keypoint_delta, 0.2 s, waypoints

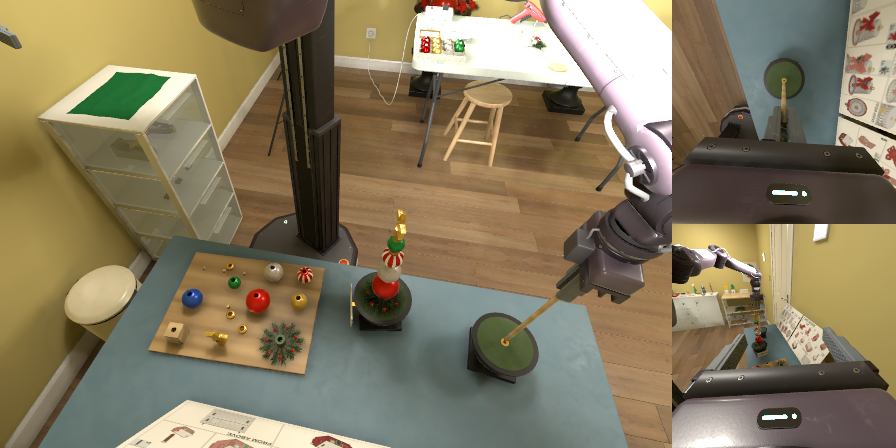R -531 213 490, 86 7 -51, -50 -10 -86, 110. L 359 454 242, 0 100 0, -41 0 -91, 8. Base. Camera 765, 1 78 63, 100 -1 0

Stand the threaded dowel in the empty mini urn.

R500500501499500499499500499 L500501500502500503498500495 B500500500
